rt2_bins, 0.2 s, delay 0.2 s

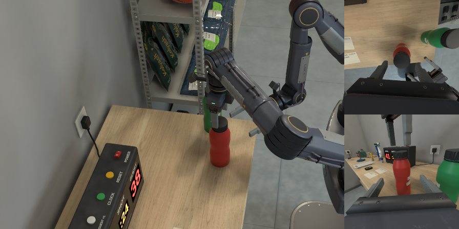R 465 23 138, 72 69 -11, 69 -72 0, 100. L 533 89 233, 0 0 -100, -19 -98 0, 76. Camera 353 1129 1305, 22 -67 -71, -97 -23 -8

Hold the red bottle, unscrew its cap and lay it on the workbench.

0 145 145 126 128 128 128 22 128 128 120 128 128 121 78
